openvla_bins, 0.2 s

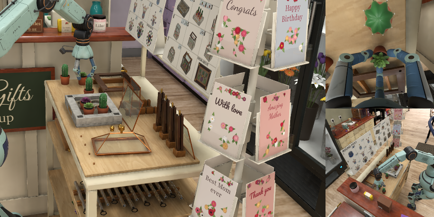R -370 -151 2179, -7 92 39, 40 -33 85, 37, tips 0 -26 146, 24 14 146, -23 13 146. Base. Camera 1617, 7 -92 -38

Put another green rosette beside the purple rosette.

128 128 128 128 128 128 40 128 128 128 128 128 128 128 128 128 128 128 128
